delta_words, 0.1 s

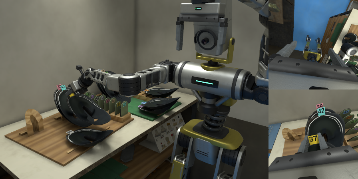R -343 421 1206, -68 60 43, 54 0 84, 31. L 184 97 672, 0 100 0, -78 0 63, 110. Base. Camera 628, 0 31 95, 100 -1 0

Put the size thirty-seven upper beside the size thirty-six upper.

R right 10 down 21 near 33 tipnear 5 tipright 8 close 30 L right 0 B500500500
